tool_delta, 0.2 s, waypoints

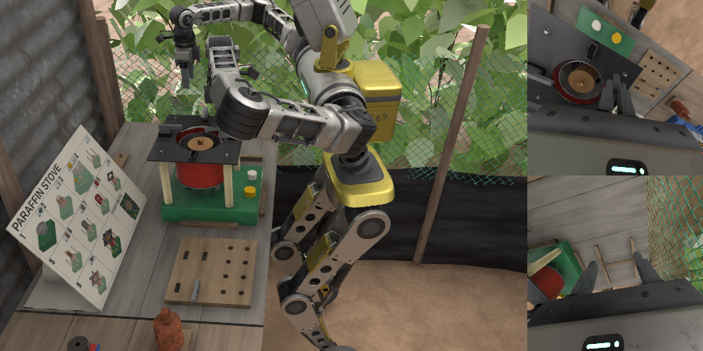R -244 711 1458, 0 100 0, 7 0 100, 64. L -100 654 1073, 0 100 0, 20 0 -98, 9. Base. Camera 947, 0 60 80, 100 0 0

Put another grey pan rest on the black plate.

R499501500500500499500 L519468495500500517497
